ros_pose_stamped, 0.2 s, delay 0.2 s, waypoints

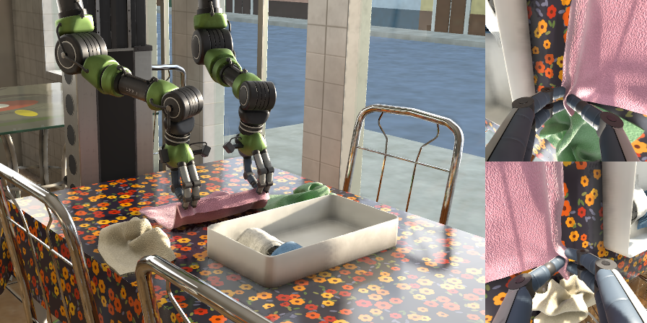R 492 -76 855, 38 0 -92, 92 -1 38, 0, tips 0 -10 145, 12 6 147, -12 6 147. L 493 137 855, 38 0 -92, -92 1 -38, 0, tips 0 9 144, 12 -9 146, -12 -7 146. Base. Camera 1882 -880 1391, -79 55 -26, 57 82 2
right_pose: {position: {x: 0.4919, y: -0.0755, z: 0.8548}, orientation: {x: 0.696, y: 0.691, z: 0.139, w: 0.137}}
right_gripper: {position: 0.0000}
right_thumb: {thumb_x: 0.0000, thumb_y: -0.0099, thumb_z: 0.1447}
right_index: {index_x: 0.0115, index_y: 0.0062, index_z: 0.1467}
right_middle: {middle_x: -0.0115, middle_y: 0.0056, middle_z: 0.1467}
left_pose: {position: {x: 0.4927, y: 0.1366, z: 0.8555}, orientation: {x: -0.691, y: 0.696, z: -0.138, w: 0.139}}
left_gripper: {position: 0.0000}
left_thumb: {thumb_x: 0.0000, thumb_y: 0.0085, thumb_z: 0.1442}
left_index: {index_x: 0.0115, index_y: -0.0086, index_z: 0.1461}
left_middle: {middle_x: -0.0115, middle_y: -0.0075, middle_z: 0.1458}
base: {forward: 0.0000, left: 0.0000, turn_left: 0.000}

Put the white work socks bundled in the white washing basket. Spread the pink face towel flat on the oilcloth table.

right_pose: {position: {x: 0.4420, y: -0.0777, z: 0.8748}, orientation: {x: 0.695, y: 0.690, z: 0.145, w: 0.142}}
right_thumb: {thumb_x: 0.0000, thumb_y: 0.0161, thumb_z: 0.1297}
right_index: {index_x: 0.0115, index_y: -0.0152, index_z: 0.1352}
right_middle: {middle_x: -0.0115, middle_y: -0.0158, middle_z: 0.1348}
left_pose: {position: {x: 0.4428, y: 0.1345, z: 0.8755}, orientation: {x: -0.689, y: 0.696, z: -0.142, w: 0.145}}
left_thumb: {thumb_x: 0.0000, thumb_y: -0.0157, thumb_z: 0.1293}
left_index: {index_x: 0.0115, index_y: 0.0116, index_z: 0.1358}
left_middle: {middle_x: -0.0115, middle_y: 0.0120, middle_z: 0.1362}
base: {forward: 0.0000, left: -0.0001, turn_left: 0.000}
